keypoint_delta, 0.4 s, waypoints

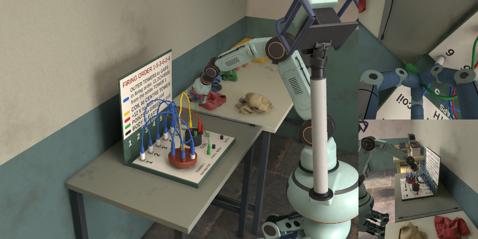R 81 857 1859, -32 84 44, -39 31 -87, 1, tips 0 -6 130, 10 3 133, -9 3 133. Base. Camera 1048, 0 47 89, 100 0 0

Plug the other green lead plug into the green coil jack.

R525460453478512457473496469t500508495i483493486m517492486
